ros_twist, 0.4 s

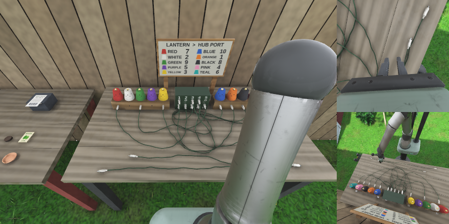R 392 -271 100, 10 -24 -97, -92 -39 0, 22. Base. Head 0 46. Camera 13 150 703, 70 0 -72, 0 -100 0

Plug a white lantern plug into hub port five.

twist: {linear: {x: -0.100, y: -0.156, z: -0.085}, angular: {x: 0.00, y: -0.01, z: -0.54}}
gripper: {position: 0.022}
cmd_vel: {linear: {x: 0.000, y: 0.000}, angular: {z: 0.000}}
head: {pan: 0.00, tilt: 0.00}
